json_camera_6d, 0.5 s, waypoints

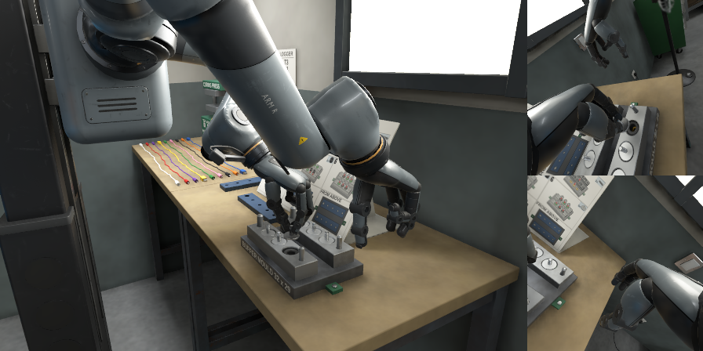R 181 87 571, 3 95 30, 86 -17 49, 60, tips 16 8 124, 27 85 124, 6 85 125, -13 40 66. L 52 94 704, 10 96 24, -94 1 35, 0, tips 17 -40 123, 24 -57 125, 6 -51 123, -14 -43 56. Base. Camera 409, -3 -95 -30
{"right": {"position": [0.181, 0.087, 0.571], "rotation": [-0.515, -0.241, 0.822, 0.857, -0.174, 0.486], "gripper": 0.060, "thumb": [0.016, 0.008, 0.124], "index": [0.027, 0.085, 0.124], "middle": [0.006, 0.085, 0.125], "ring": [-0.013, 0.040, 0.066]}, "left": {"position": [0.052, 0.094, 0.704], "rotation": [-0.338, 0.263, -0.904, -0.935, 0.012, 0.353], "gripper": 0.000, "thumb": [0.017, -0.040, 0.123], "index": [0.024, -0.057, 0.125], "middle": [0.006, -0.051, 0.123], "ring": [-0.014, -0.043, 0.056]}, "base": [0.000, 0.000, 0.000]}

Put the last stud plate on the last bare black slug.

{"right": {"position": [0.181, 0.087, 0.571], "rotation": [-0.515, -0.241, 0.822, 0.857, -0.174, 0.486], "gripper": 0.060, "thumb": [0.016, 0.008, 0.124], "index": [0.027, 0.085, 0.124], "middle": [0.006, 0.085, 0.124], "ring": [-0.013, 0.040, 0.066]}, "left": {"position": [0.051, 0.113, 0.701], "rotation": [-0.346, 0.256, -0.902, -0.932, 0.015, 0.362], "gripper": 0.000, "thumb": [0.020, -0.049, 0.120], "index": [0.023, -0.049, 0.122], "middle": [0.006, -0.051, 0.123], "ring": [-0.013, -0.043, 0.056]}, "base": [0.000, 0.000, 0.000]}
